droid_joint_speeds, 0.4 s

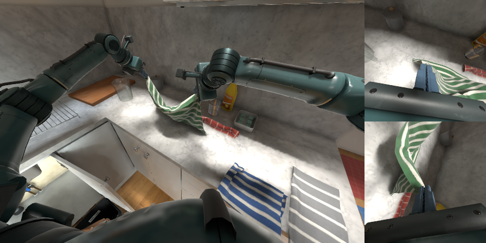R joints 96 18 -85 99 55 -70 -26, 553 52 1202, 68 31 -66, 61 26 75, 1. L joints 83 49 -63 72 76 -67 3, 674 332 1196, 64 -19 -74, -30 -95 -1, 2. Torso joints 498. Base. Head 12 42. Camera 111 17 1433, 73 15 -67, 21 -98 0

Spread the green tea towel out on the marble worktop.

[0.11, 0.12, 0.09, 0.10, 0.01, -0.10, 0.03, 1.00, 0.07, -0.01, 0.08, -0.01, 0.03, 0.00, -0.04, 1.00, 0.000, 0.000, 0.000, 0.000, 0.00, 0.00]
